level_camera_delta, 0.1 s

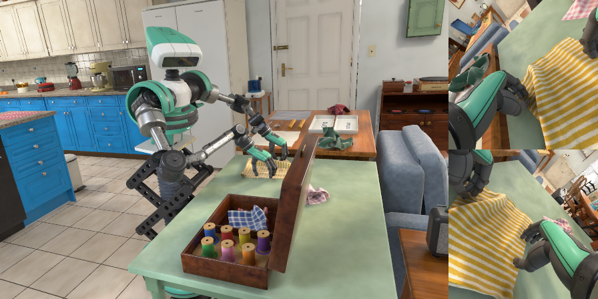R 127 549 1261, 1 100 -1, 96 -1 -26, 48, tips 15 15 124, 21 78 125, 4 79 125, -12 79 122, -28 81 110. L 216 550 1414, 1 100 0, -93 1 36, 6, tips 16 -37 123, 21 -58 124, 4 -58 124, -12 -56 121, -27 -58 109. Base. Camera 564, -3 32 95, 100 9 0

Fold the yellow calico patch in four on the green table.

R500503500500500500499t500501500m500500500r500500500l500500500 L510503504500500500504t499502501i500499500m500499500r500501500l500501500 B500500500
